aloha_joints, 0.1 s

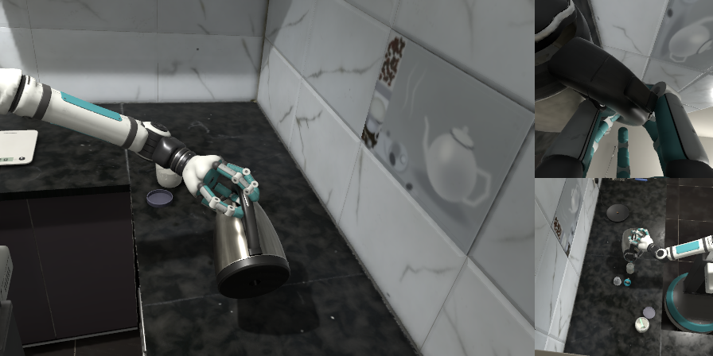R joints 84 6 112 85 -47 -25, -55 -629 283, -65 -71 -26, -62 30 73, 38, tips 0 -7 141, 26 -13 145, 15 19 152, -30 39 148, -10 -3 146. Torso joints 537. Camera -779 -377 854, 78 -31 -55, -29 -95 12
[1.462, 0.100, 1.951, 1.478, -0.817, -0.430, 0.24, 0.000, -0.007, 0.141, 0.026, -0.013, 0.145, 0.015, 0.019, 0.152, -0.030, 0.039, 0.148, -0.010, -0.003, 0.146, 0.537]

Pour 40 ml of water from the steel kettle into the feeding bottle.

[1.459, 0.099, 1.953, 1.468, -0.825, -0.427, 0.22, 0.000, 0.006, 0.131, 0.026, -0.014, 0.144, 0.012, 0.017, 0.151, -0.031, 0.039, 0.147, 0.002, 0.000, 0.140, 0.537]
